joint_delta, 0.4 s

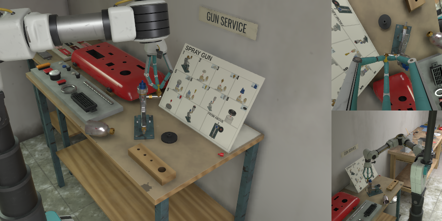R joints 97 36 -109 104 89 -74 -56, 590 -132 167, 5 -1 -100, -55 83 -3, 7, tips 0 -12 199, 6 3 199, -10 5 199. Torso joints 473. Base. Camera -129 -1076 814, 53 65 -54, 78 -63 0

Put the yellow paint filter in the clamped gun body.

R500500500500500500500508t500496500i504502500m496502500 B500500500
